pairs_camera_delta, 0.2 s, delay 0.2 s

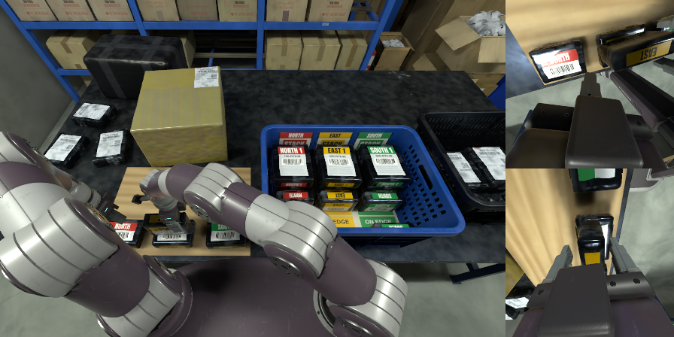R -256 169 800, -1 57 82, 15 81 -56, 72. L -433 164 763, 22 54 81, 91 19 -37, 0. Base. Head 0 55. Camera 905, 0 -57 -82

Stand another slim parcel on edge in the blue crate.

R: position x=-15 y=+7 z=-1 rotation rx=-0.1 ry=+4.6 rz=+5.0 | L: position x=-6 y=-2 z=-3 | base forward=+0 left=+0 turn_left=+0.0
